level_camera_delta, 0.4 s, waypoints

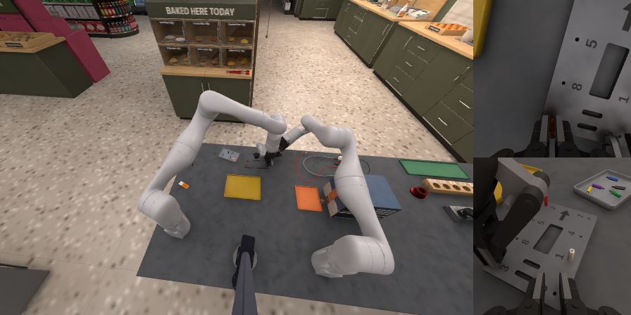R 203 791 651, -76 56 -33, -41 -1 91, 14. L 187 781 572, -1 100 0, -23 0 97, 4. Camera 820, 0 78 62, 100 0 0

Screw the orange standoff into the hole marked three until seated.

R501513497500500498501 L502502500500508499511
